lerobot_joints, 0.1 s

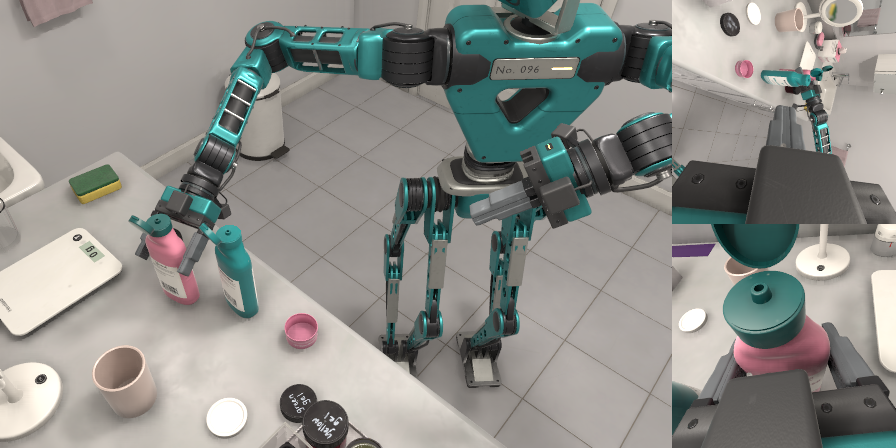R joints 106 123 -118 105 -137 19 -141, 340 -668 114, 78 -41 -47, -46 -89 0, 78. L joints 104 8 -87 73 132 -47 35, 472 -186 339, -3 -85 -53, -33 -49 80, 0. Torso joints 212. Camera 980 -401 844, -70 3 -71, 4 100 0
{"right_j1.pos": 105.5, "right_j2.pos": 123.3, "right_j3.pos": -118.4, "right_j4.pos": 104.6, "right_j5.pos": -136.9, "right_j6.pos": 19.3, "right_j7.pos": -141.3, "right_grip.pos": 83, "left_j1.pos": 103.9, "left_j2.pos": 8.1, "left_j3.pos": -87.5, "left_j4.pos": 73.2, "left_j5.pos": 132.5, "left_j6.pos": -47.3, "left_j7.pos": 35.4, "left_grip.pos": 0, "t1.pos": 212.0}

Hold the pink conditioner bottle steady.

{"right_j1.pos": 100.6, "right_j2.pos": 124.8, "right_j3.pos": -113.5, "right_j4.pos": 107.5, "right_j5.pos": -133.4, "right_j6.pos": 18.7, "right_j7.pos": -143.0, "right_grip.pos": 73, "left_j1.pos": 104.0, "left_j2.pos": 8.3, "left_j3.pos": -87.5, "left_j4.pos": 73.5, "left_j5.pos": 132.4, "left_j6.pos": -47.2, "left_j7.pos": 35.5, "left_grip.pos": 0, "t1.pos": 212.2}
